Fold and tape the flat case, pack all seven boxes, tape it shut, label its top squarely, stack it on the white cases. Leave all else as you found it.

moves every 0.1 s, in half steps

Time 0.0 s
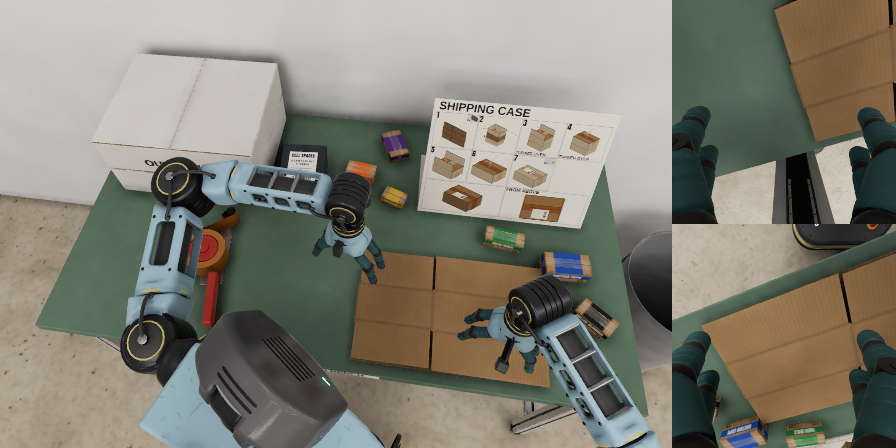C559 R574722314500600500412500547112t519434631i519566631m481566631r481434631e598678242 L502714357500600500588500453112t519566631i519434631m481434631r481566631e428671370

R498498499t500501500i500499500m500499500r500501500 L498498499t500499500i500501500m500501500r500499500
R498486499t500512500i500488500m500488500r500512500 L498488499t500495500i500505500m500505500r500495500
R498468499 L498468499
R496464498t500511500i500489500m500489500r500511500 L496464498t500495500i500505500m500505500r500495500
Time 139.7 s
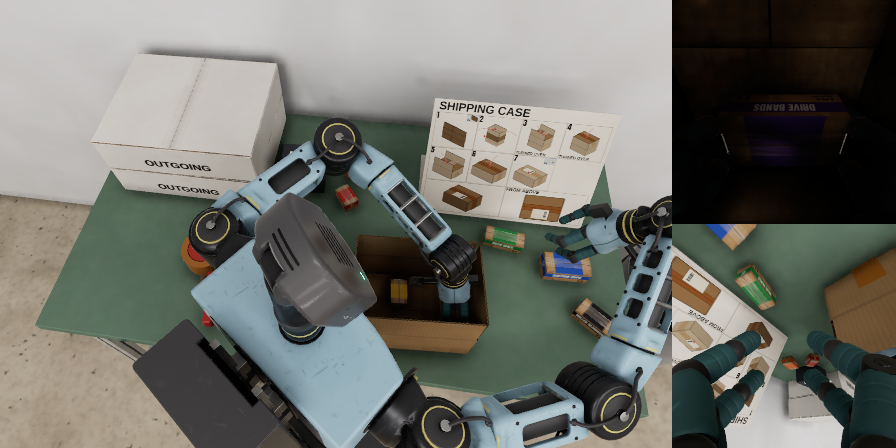C559 R610703363461585536432500427035t519474631i519526631m481525631r481475631e597690283 L563752347521598498507500600081t519549631i519451632m481452632r481549632e496673395

L496542498e508518493
L497526501e505508496
L497514501t500480500i500533497m500533496r500468497
Lt500493501i500511501m500511501r500489501
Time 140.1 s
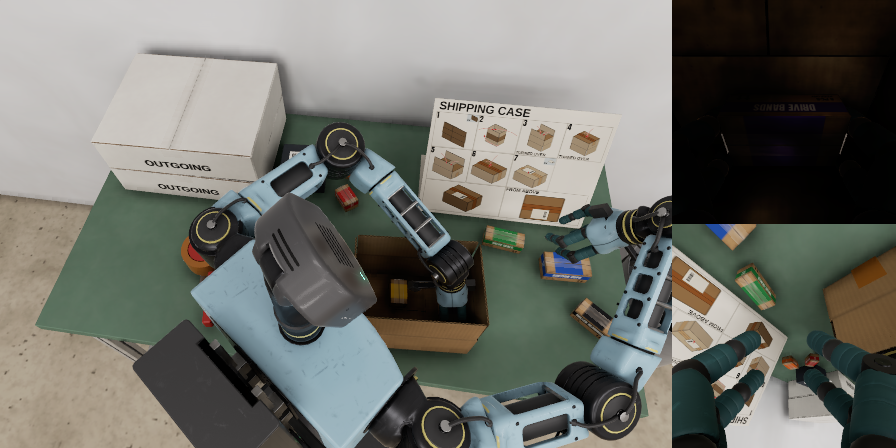C559 R610703363461585536432500427035t519474631i519526631m481525631r481475631e597690283 L563756347521598499507500600082t519549631i519451631m481451631r481549632e497675394

Lt500501500i500499500m500499500r500501500
Lt500503500i500497500m500497500r500503500
Lt500504500i500496500m500496500r500504500
Lt500506500i500494500m500494500r500506500
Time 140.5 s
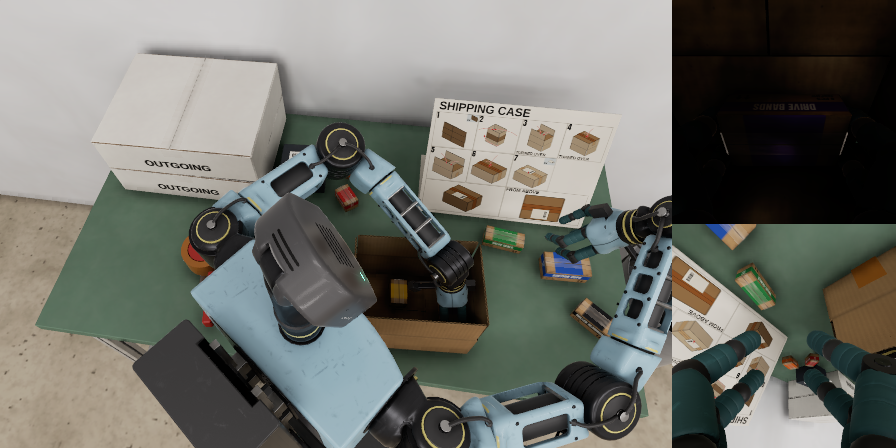C559 R610703363461585536432500427035t519474631i519526631m481525631r481475631e597690283 L563756347521598498507500600091t519553631i519447631m481447631r481554632e497675394

Lt500505500m500494500r500506500
Li500497500m500497500r500503500
Lt500501500
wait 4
L498500504
hold
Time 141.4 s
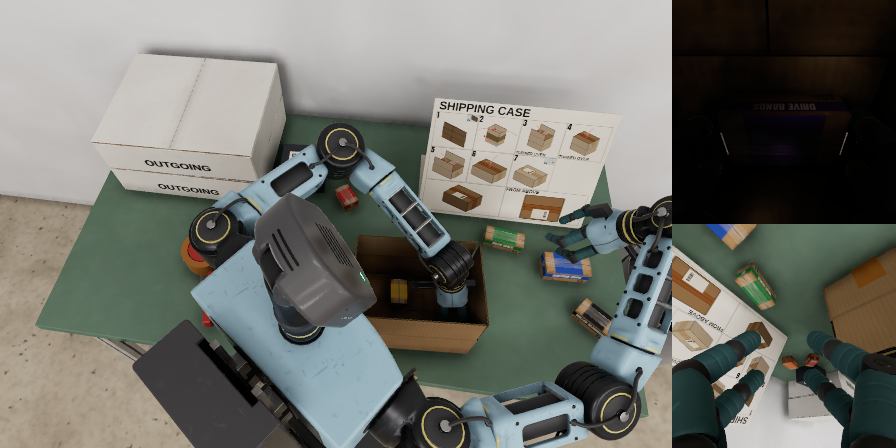C559 R610703363461585536432500427035t519474631i519526631m481525631r481475631e597690283 L563756347521598499507500600098t519557631i519443631m481443631r481558631e497675394

hold
hold
hold
L497448501
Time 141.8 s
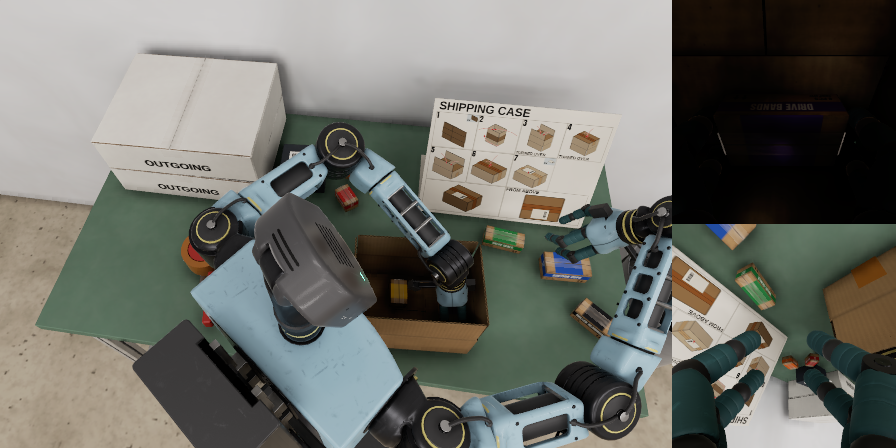C559 R610703363461585536432500427035t519474631i519526631m481525631r481475631e597690283 L563756347521598498507500600098t519557631i519443631m481443631r481558631e497675394

L497396501
L497356501
L496342498
L496338498
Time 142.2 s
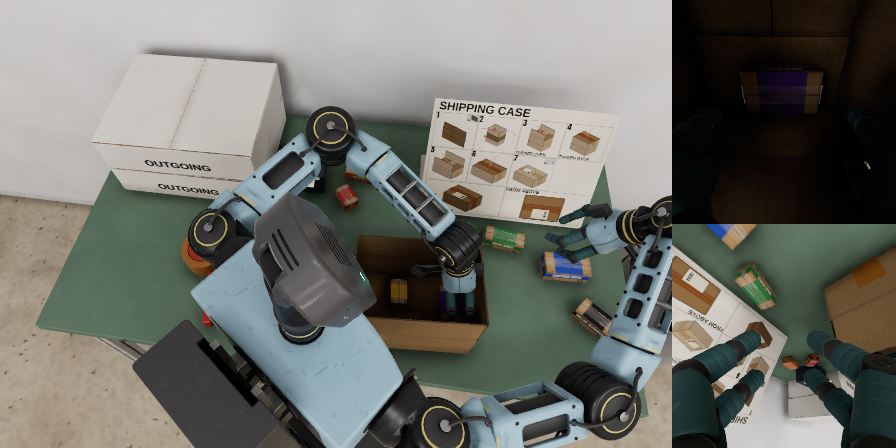C559 R609703363461585536432500427035t519474631i519526631m481525631r481475631e597690283 L563734348521598499506500600099t519557631i519443631m481443631r481558631e494666396

L496338500t500501500i500499500m500499500
L494338506499496502500
L489342517498490504500
L471364546495480504500
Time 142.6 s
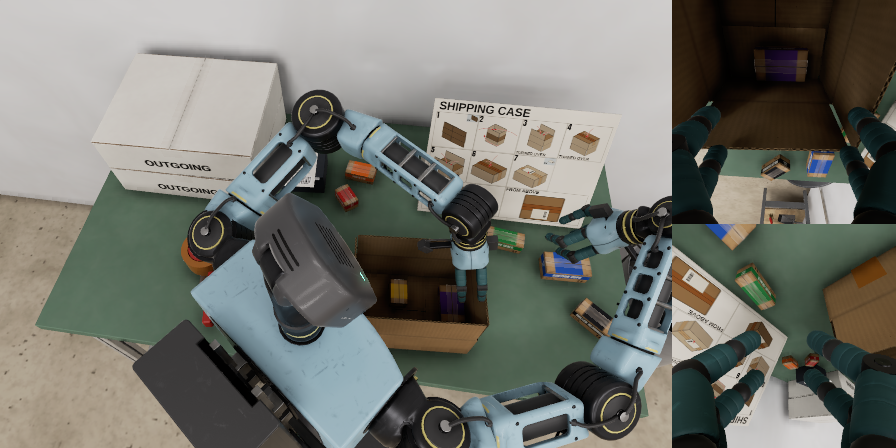C559 R610703363461585536432500427035t519474631i519526631m481525631r481475631e597690283 L562709349520598499503501600100t519558631i519442631m481442631r481558631e490656395

L454392579494472506500
L438430612494464506500
L429462630494460508500
L424484639494458508500
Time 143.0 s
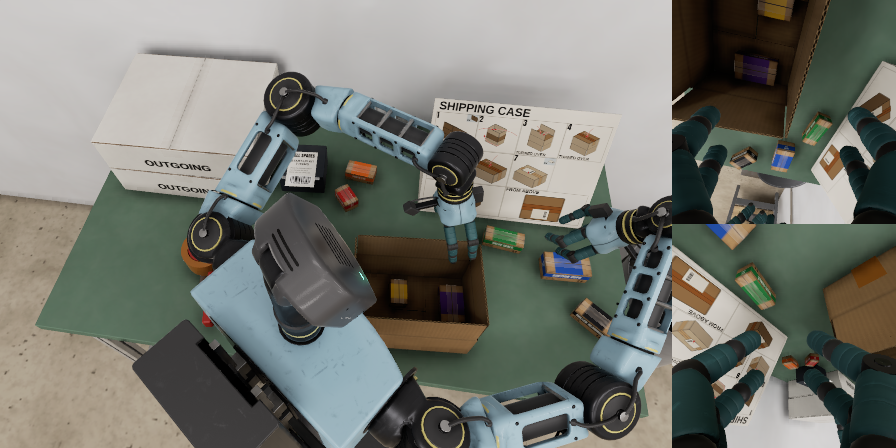C559 R609703363461585536432500427035t519474631i519526631m481525631r481475631e597690283 L553698367518598499484504599101t519558631i519442631m481442631r481558631e478652402

L423494642494458508500
L422498644494458508500
L422500644495458509500e406514536
L422500644495458509500
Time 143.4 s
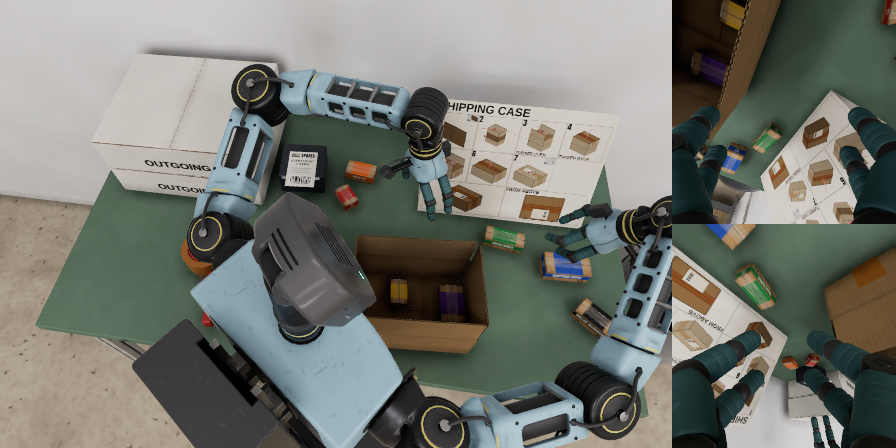C559 R609703363461585536432500427035t519474631i519526631m481525631r481475631e597690283 L541698390515599499462507592101t519558631i519442631m481442631r481558631e462654411

L422500644495458509500
L422500644495458509500
L422500644497458510500
L422500644498456508500
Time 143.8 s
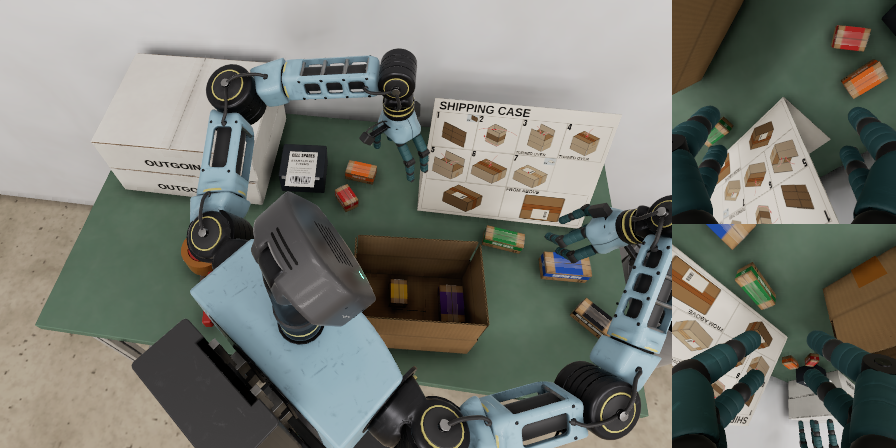C559 R609703363461585536432500427035t519474631i519526631m481525631r481475631e597689283 L529697413511599498441508580101t519558631i519442631m481442631r481558631e449657414

L422502644500456509500
L422508644500456509500
L424520639500458509500
L435554619500458509500
